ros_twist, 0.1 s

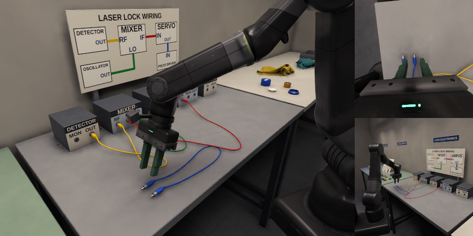R 280 484 65, -14 31 -94, 91 42 0, 34. Base. Camera -213 598 462, 83 -33 -44, -37 -93 0

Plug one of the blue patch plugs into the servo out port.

twist: {linear: {x: 0.000, y: -0.001, z: -0.006}, angular: {x: -0.04, y: 0.00, z: -0.02}}
gripper: {position: 0.034}
cmd_vel: {linear: {x: 0.000, y: 0.000}, angular: {z: 0.00}}
